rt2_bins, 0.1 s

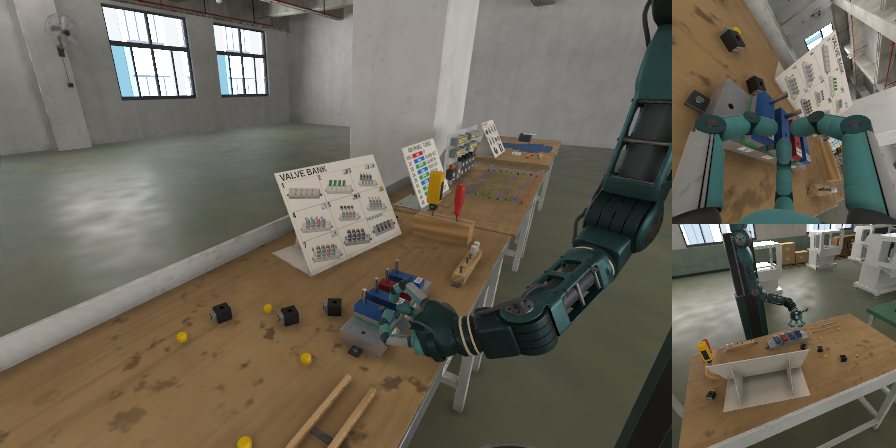R 422 201 93, 89 -43 -17, -29 -81 51, 18, tips 0 -17 136, 15 8 136, -15 9 136. Base. Camera 224 733 493, 49 -79 -38, -85 -53 1

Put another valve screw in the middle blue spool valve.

0 127 129 129 128 128 128 224 128 128 128 128 128 128 128 128 128 128 128 128
